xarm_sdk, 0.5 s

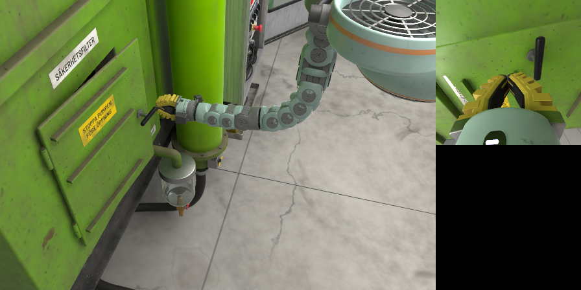R 712 67 1296, 100 0 0, 0 1 -100, 0. Camera 266 1021 2133, 18 -69 -70, -96 -26 1
arm.set_servo_cartesian([712.1, 66.6, 1295.8, -90.2, 0.6, -89.8])
arm.set_gripper_position(0)

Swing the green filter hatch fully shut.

arm.set_servo_cartesian([712.0, 66.6, 1247.5, -90.2, 0.6, -89.8])
arm.set_gripper_position(1)
